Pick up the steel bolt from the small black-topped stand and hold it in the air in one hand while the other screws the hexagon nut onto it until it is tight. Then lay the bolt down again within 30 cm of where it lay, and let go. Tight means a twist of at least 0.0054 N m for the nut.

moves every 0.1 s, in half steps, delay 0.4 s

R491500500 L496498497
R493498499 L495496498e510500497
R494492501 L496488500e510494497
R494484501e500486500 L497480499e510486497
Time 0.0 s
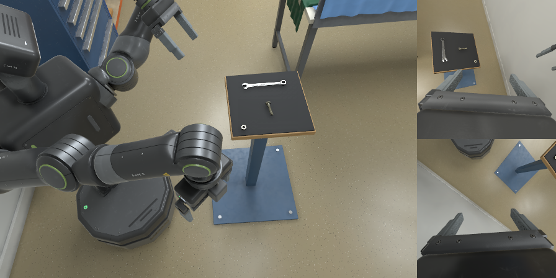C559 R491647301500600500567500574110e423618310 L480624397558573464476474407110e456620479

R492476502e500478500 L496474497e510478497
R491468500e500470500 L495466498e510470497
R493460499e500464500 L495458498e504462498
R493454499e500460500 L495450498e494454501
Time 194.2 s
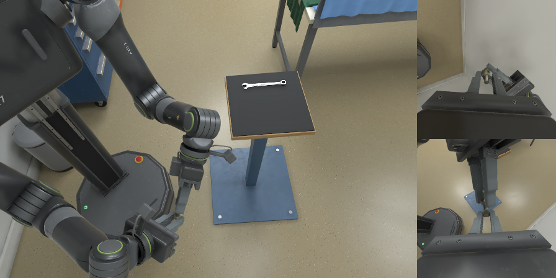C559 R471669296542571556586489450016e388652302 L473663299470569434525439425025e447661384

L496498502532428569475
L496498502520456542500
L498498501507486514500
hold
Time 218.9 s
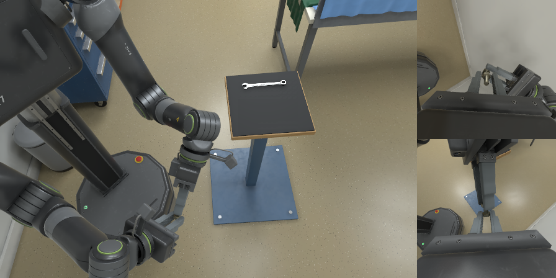C559 R471669296542571556586489450016e388652302 L472664299469569434504432427025e446661383

L498498501535422574500
L498498501534428568475
L496498502520456542500
L496498502506484515500
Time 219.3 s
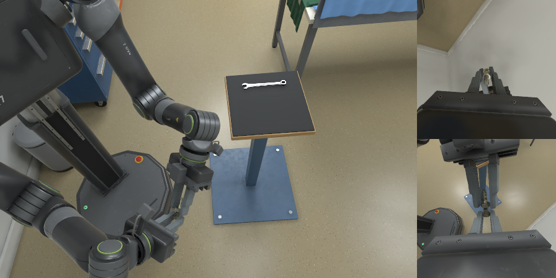C559 R471669296542571556586489450016e388652302 L472664299470569434576476440025e446661383

hold
hold
hold
hold
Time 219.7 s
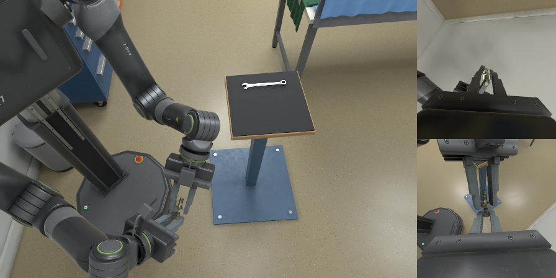C559 R471669296542571556586489450016e388652302 L472664299470569434595519476021e446661383

hold
L498498501485534467500
L498498501471568436500
L497498499465578426500
L497498499465578426500
L496498502465578426500
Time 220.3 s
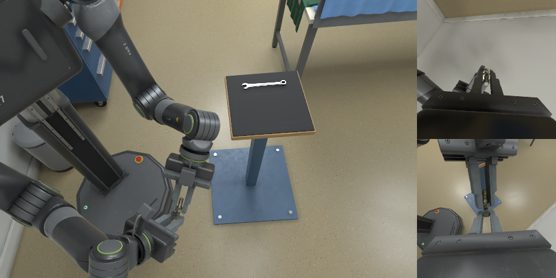C559 R471669296542571556586489450016e388652302 L472664299470569434595516473016e446661383

L496498502465578426500
L498498501465578426500
L498498501465578426500
L498498501465578426500
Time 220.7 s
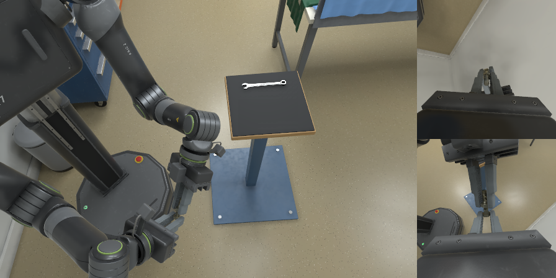C559 R471669296542571556586489450016e388652302 L472664299470569435556457429016e446661383

L497498499465578426500
L496498500465578426500
L496498502465578426500
L498498501465580426500
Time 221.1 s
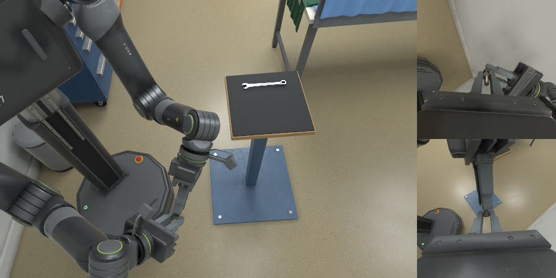C559 R471669296542571556586489450016e388652302 L472664299470569435477428434016e446661383

L498498501465580426500
L498498501465578426500
L496498502465578426500
L496498502465580426500
